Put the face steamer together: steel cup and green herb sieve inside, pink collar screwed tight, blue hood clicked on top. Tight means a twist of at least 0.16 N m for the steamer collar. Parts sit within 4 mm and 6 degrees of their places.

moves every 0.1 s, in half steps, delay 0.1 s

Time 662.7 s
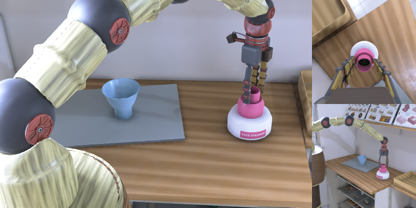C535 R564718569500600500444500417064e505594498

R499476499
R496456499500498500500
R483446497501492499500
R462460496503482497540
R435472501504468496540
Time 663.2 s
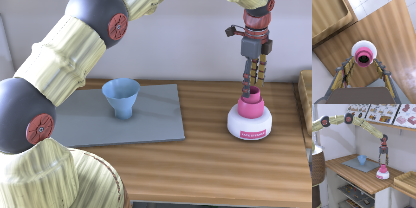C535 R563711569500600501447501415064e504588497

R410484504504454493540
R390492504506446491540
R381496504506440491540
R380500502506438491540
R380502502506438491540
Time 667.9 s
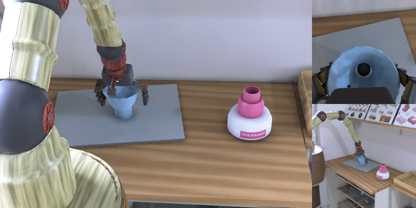C535 R462742596505595532599500486132e451587516

hold
R501498499500500500460
R501496499500500500460
R500496497500500500460
hold
hold
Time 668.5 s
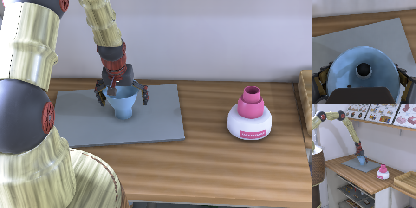C535 R462742596505595531599500486132e451587516

hold
hold
hold
R501496499501500501460
R501496499501500501460
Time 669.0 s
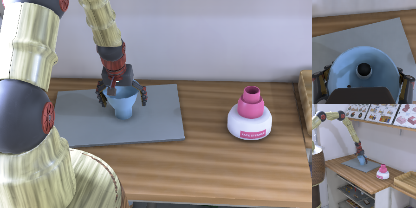C535 R462742596505595531599500486120e450587516

R503498497500500500490
R503498497500500500490
R501498499500500500490
hold
hold
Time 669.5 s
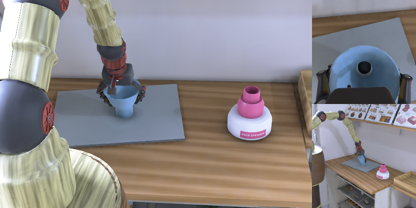C535 R462742596505595531599500485112e451587516

hold
hold
hold
R504480496
R514462494503502500500
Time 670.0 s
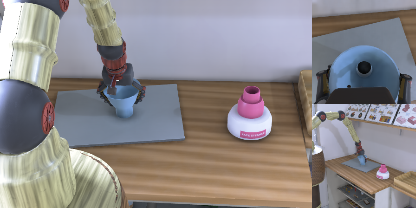C535 R462742596505595531599500486111e451587516

R542444488500508500500
R571440480499512501500
R595436475499516501500
R607436474497516500500
R613438471497518500500
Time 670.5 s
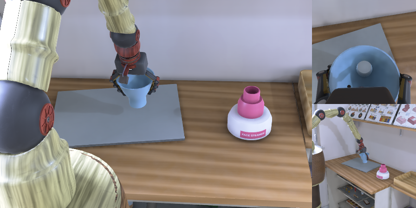C535 R477728593507595531597501477111e457577511

R613442471497518500500
R614446469497520500500
R616446471497520500500
R617448472497518500500
R617452472497518500500
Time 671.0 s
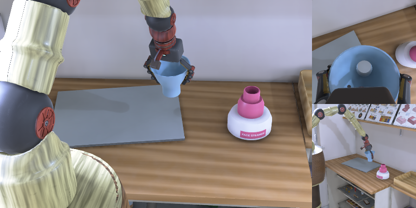C535 R506715586511595528592501461111e471568503

R617456469497518500500
R617458469497518500500
R619460471497518500500
R617466469497518500500
R617472469499518499500
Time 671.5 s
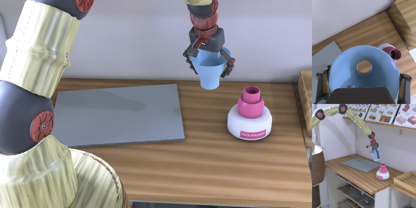C535 R537705579514596523585501447110e484566496

R614478472499518499500
R600490475499514499500
R582500480499512499500
R558508484499508499500
R537506488500506500500
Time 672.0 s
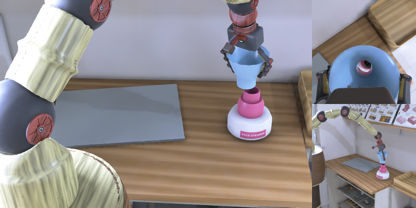C535 R563703573516597520577500437110e497572492

R515502493
R504496496
R497496497
hold
hold
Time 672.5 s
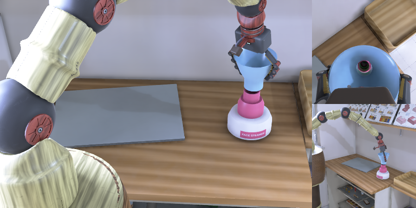C535 R567704573516597520576501435110e500575492

hold
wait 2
Re503504511
R494494497
R493494499
hold
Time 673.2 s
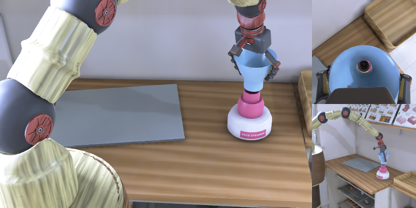C535 R567704572516597520576501435110e500574492

hold
hold
R496506496497500503500
R493518496496500504500
R494528497
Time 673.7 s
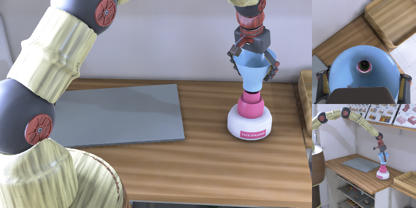C535 R566705572515597519576501435110e500575492

R496530499499500501500
R497532497
R496530499
R497516500
R497500500
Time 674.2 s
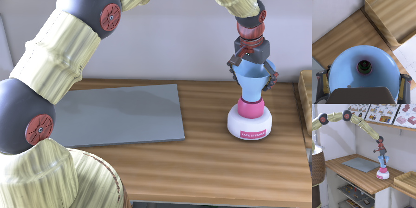C535 R566714572514598517576501435110e502581495

hold
hold
hold
R497502500
R497512500
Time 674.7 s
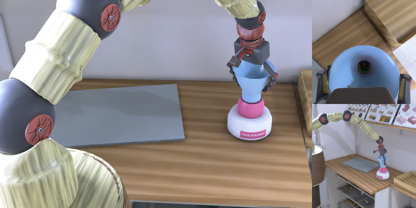C535 R566714572514598517576501435110e502582495

R497520500
R497528500
R496532499
R496536499
R496536499
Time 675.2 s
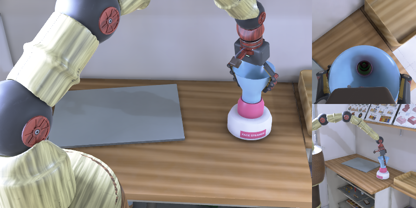C535 R566715572514598517576500435111e503584496

hold
hold
hold
hold
R494522497
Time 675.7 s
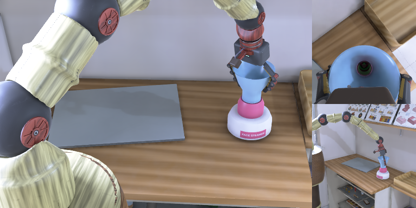C535 R567715572515597517576500435111e503585496

R494508497
R494498497
R494492497
R494490497
hold
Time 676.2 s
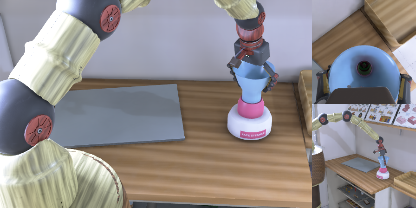C535 R567715572515597517576500435111e502583495

hold
hold
hold
R496494499
R496498499500500500515
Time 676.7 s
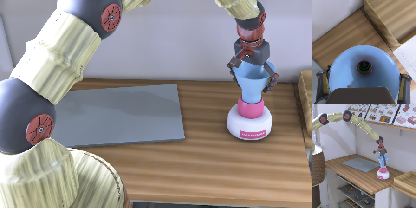C535 R566715572514598517576500435111e502582495

hold
R496500499
hold
hold
hold
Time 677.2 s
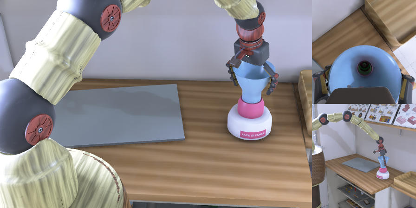C535 R566716572514598517576500435123e502583495

hold
hold
hold
hold
R490482490
